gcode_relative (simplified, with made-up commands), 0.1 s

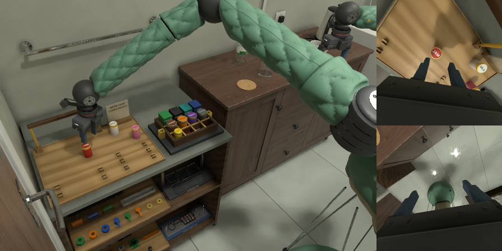R 632 -113 1018, 0 0 -100, 0 -100 0, 110. L 579 915 853, 11 14 -98, 76 -64 0, 46. Base. Camera -303 789 1609, 73 -22 -65, -26 -96 3

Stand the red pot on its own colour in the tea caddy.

T1 G91 G1 X-0.3 Y0.0 Z0.2
T2 G91 G1 X0.5 Y5.0 Z-5.1
